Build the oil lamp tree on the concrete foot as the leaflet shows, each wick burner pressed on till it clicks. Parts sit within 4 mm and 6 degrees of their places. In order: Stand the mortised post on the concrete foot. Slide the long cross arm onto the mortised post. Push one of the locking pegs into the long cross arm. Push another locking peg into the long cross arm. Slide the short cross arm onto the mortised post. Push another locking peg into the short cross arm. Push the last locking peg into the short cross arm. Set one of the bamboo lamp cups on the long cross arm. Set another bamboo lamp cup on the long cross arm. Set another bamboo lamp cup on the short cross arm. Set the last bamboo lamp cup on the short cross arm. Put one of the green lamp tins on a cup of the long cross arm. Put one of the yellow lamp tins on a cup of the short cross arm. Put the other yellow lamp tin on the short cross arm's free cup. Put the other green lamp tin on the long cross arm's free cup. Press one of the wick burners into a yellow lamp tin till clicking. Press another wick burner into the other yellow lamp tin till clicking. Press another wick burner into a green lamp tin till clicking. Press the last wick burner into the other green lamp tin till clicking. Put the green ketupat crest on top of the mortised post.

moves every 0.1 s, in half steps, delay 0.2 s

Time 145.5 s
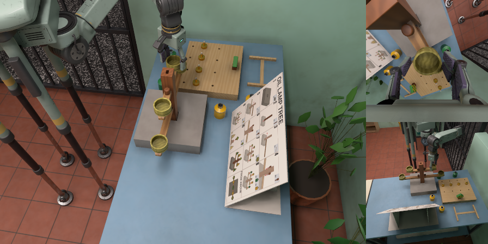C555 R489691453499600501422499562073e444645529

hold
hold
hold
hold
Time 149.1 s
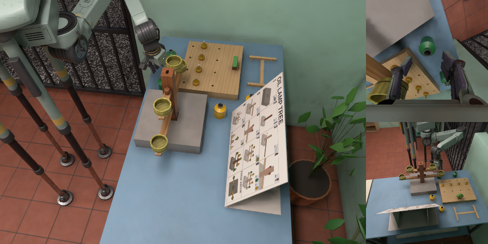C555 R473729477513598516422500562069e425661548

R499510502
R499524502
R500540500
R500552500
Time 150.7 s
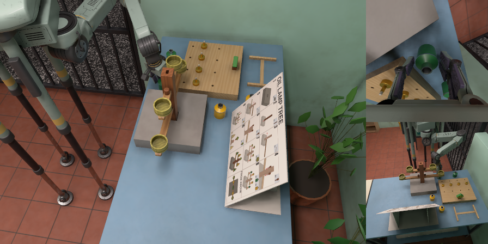C555 R473745478513598516422500562055e428668548

hold
hold
R500484500500498500500
R500466500500494500500
R499442495500486500500
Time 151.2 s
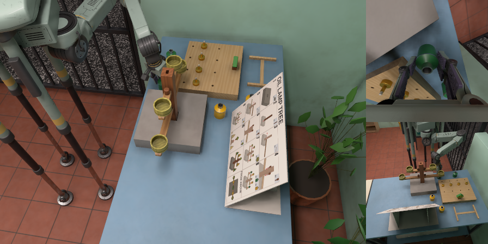C555 R473745478513598516422500562048e428668548

R495420485500476500500
R489408472500470500500
R481406461500468500500
R475410448499468502500
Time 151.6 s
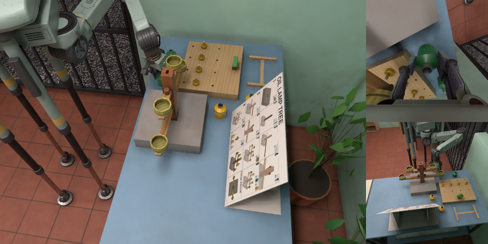C555 R473732476511598517416500554048e427661547

R472418437499468502500
R470424429502466501500e548444443
R467430422502466501500e562468439
R465436418499468502500e561474436
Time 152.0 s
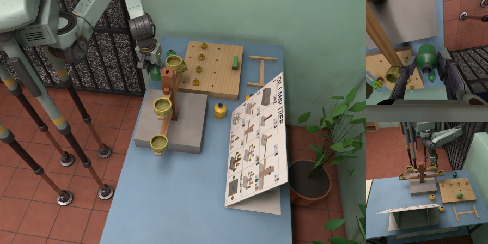C555 R468713465507598519405501532048e433648539

R465440414499468502500e563478430
R466444412500466500500e565484422
R467448411500466500500e562486416
R473450409500468500500e557488413
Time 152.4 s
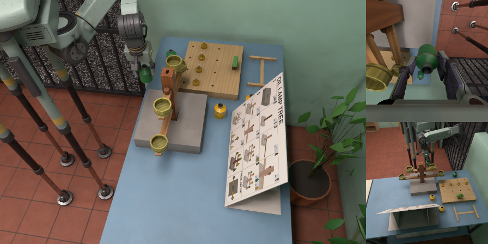C555 R460698448502598521400500507048e446641524

R475448406499468502500e552490405
R482452405499468502500e540486405
R493456403498466499500e535488402
R504462400498466499500e529492401
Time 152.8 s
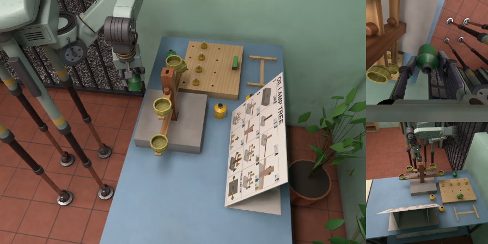C555 R455688430497598521401500485048e459638504

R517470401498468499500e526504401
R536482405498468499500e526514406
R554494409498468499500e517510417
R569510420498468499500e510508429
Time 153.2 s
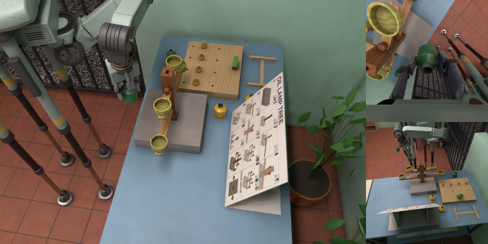C555 R454677406491598519409500458048e466636482

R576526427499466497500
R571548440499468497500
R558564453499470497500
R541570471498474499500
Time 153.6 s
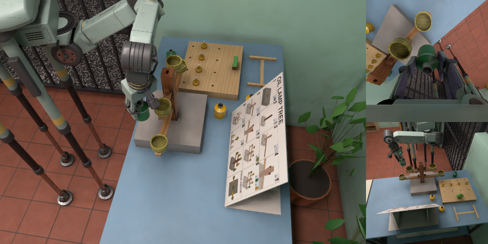C555 R468679387486598517423500437048e469639465

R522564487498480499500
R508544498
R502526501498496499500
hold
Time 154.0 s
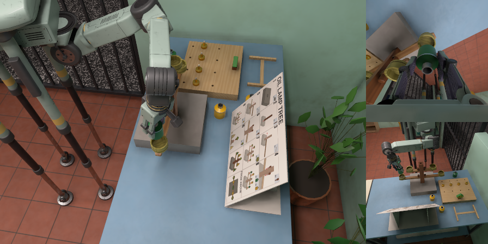C555 R477692380483598514436500423048e472645460

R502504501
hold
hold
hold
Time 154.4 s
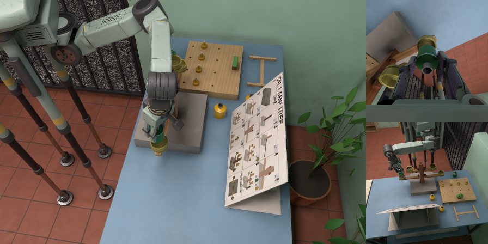C555 R477696380484598513438500422047e472647461

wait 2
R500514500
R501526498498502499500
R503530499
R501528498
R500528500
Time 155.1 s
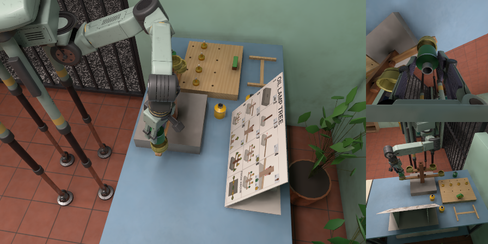C555 R477699380484598512437500422047e473648461

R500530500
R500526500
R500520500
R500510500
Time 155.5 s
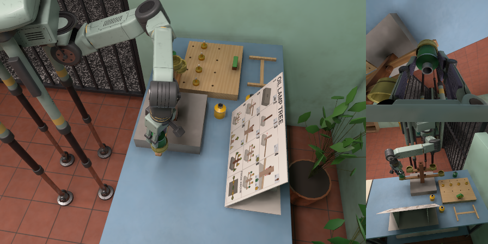C555 R477705380484598512437499422047e474651462

hold
hold
hold
hold
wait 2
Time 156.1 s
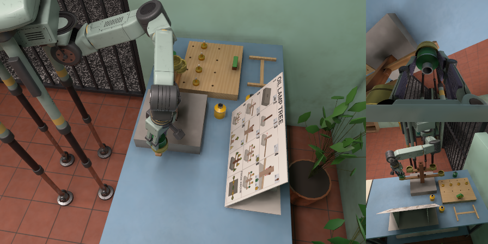C555 R477708380484598512437499422047e475652462

R500500500500500500513
hold
hold
hold
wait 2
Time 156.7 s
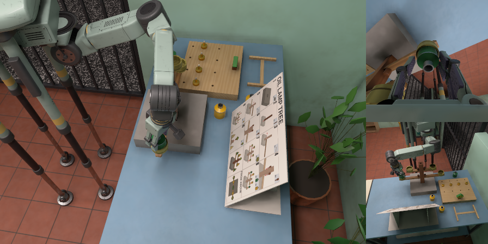C555 R477708380484598512437499422059e475652462

hold
hold
hold
hold
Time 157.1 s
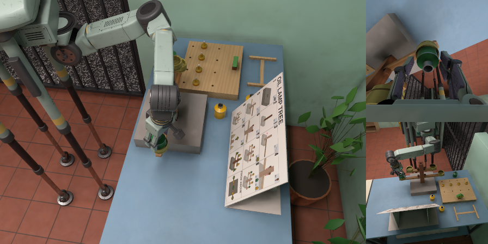C555 R477708380484598512437499422061e475652462

R503486499
R505472496
R508458495500496500500
R513450494500490500508
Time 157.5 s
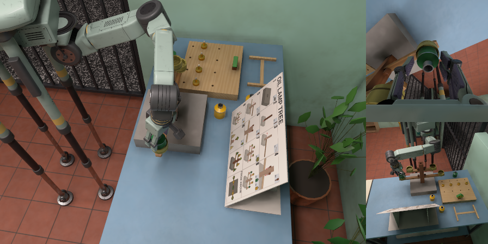C555 R478707380484598512437499422061e474651462

R527450493500482500500
R538456495501474498500
R545472506501472498500
R551488524500472500500
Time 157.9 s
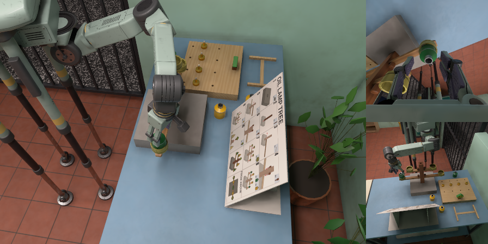C555 R481697378483598511443499418064e473647460

R555504540500468500500
R554514551500464500500
R552518554500464500500
R551522559500464500500
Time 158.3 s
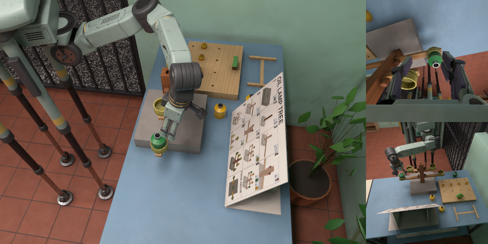C555 R492693383481598507464500407069e472646463

R550526560500464500500
R547526558500464500500
R547526558500462500500
R546526560500462500500
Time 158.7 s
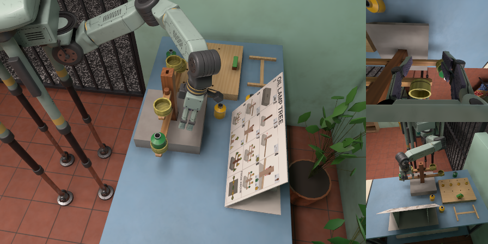C555 R503698396480598502490500400069e473648474

R546528560500464500500
R544530559501466498500
R544530559501464498500
R543530561500462500500
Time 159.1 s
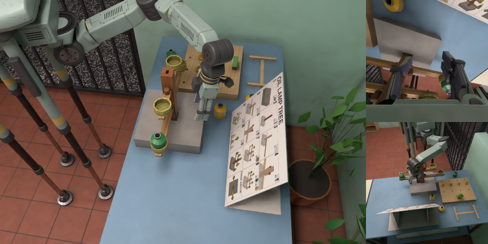C555 R513704409480598496519500402069e472650484

R545532562500462500500
R544532559500464500500
R543534556500464500500
R542538555500464500500
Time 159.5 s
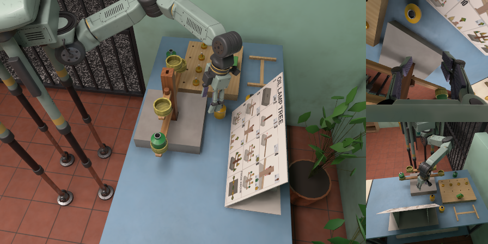C555 R523711422482598491545500411069e471653493

R540542554500464500500
R534546548500466500500
R524544530500474500500
R513540517501482498500
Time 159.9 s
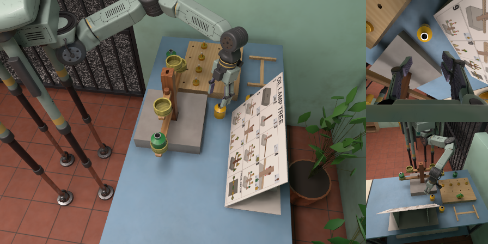C555 R532719434485598486568500427069e470657499

R505532508501490498500
R501522503
hold
R501502498
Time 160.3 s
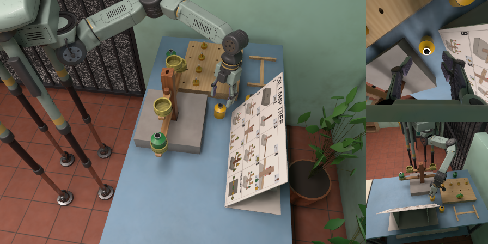C555 R535728439487598484578500437069e470661502

hold
R500500500
hold
hold
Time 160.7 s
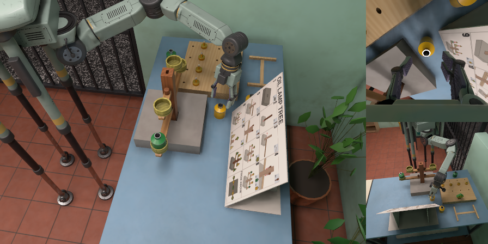C555 R535729439487598484578500437069e471661502

hold
R498510499
R497524501
R499542502
R499552502
R498552499
